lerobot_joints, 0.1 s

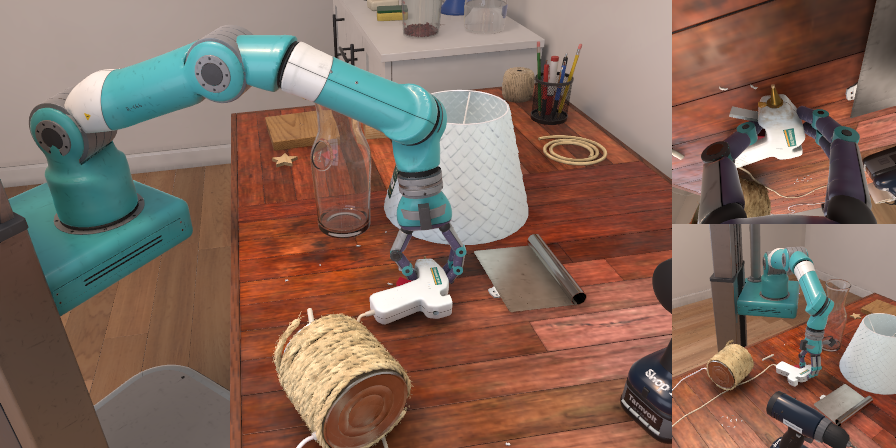R joints 69 62 49 -30 71 -28, 230 -545 40, -9 -21 -97, 56 -82 12, 35, tips 0 -27 122, 10 19 123, -10 25 123. Torso joints 462. Camera -403 -881 573, 66 53 -53, 60 -80 -5
{"j1.pos": 69.2, "j2.pos": 62.1, "j3.pos": 48.7, "j4.pos": -29.8, "j5.pos": 70.8, "j6.pos": -27.8, "grip.pos": 33, "thumb_x.pos": 0.0, "thumb_y.pos": -27.2, "thumb_z.pos": 122.2, "index_x.pos": 9.7, "index_y.pos": 18.8, "index_z.pos": 122.7, "middle_x.pos": -9.7, "middle_y.pos": 25.1, "middle_z.pos": 123.2, "t1.pos": 461.8}

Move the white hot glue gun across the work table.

{"j1.pos": 68.2, "j2.pos": 63.3, "j3.pos": 49.4, "j4.pos": -30.0, "j5.pos": 69.0, "j6.pos": -24.0, "grip.pos": 19, "thumb_x.pos": 0.0, "thumb_y.pos": -10.3, "thumb_z.pos": 117.3, "index_x.pos": 9.7, "index_y.pos": 7.1, "index_z.pos": 118.9, "middle_x.pos": -9.7, "middle_y.pos": 12.2, "middle_z.pos": 120.2, "t1.pos": 461.9}
